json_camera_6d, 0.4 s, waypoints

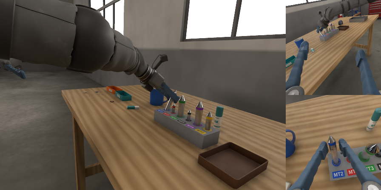R 127 10 728, 67 52 52, 47 24 -85, 29. L -449 -119 717, 94 24 -25, -34 56 -76, 124. Camera 286, 5 -97 -25
{"right": {"position": [0.127, 0.010, 0.728], "rotation": [0.567, -0.819, 0.085, 0.473, 0.240, -0.848], "gripper": 0.029}, "left": {"position": [-0.449, -0.119, 0.717], "rotation": [0.045, -0.795, -0.605, -0.343, 0.556, -0.757], "gripper": 0.124}}

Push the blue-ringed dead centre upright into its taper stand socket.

{"right": {"position": [0.127, 0.010, 0.728], "rotation": [0.567, -0.819, 0.083, 0.473, 0.241, -0.847], "gripper": 0.000}, "left": {"position": [-0.449, -0.119, 0.718], "rotation": [0.045, -0.795, -0.605, -0.343, 0.556, -0.757], "gripper": 0.124}}
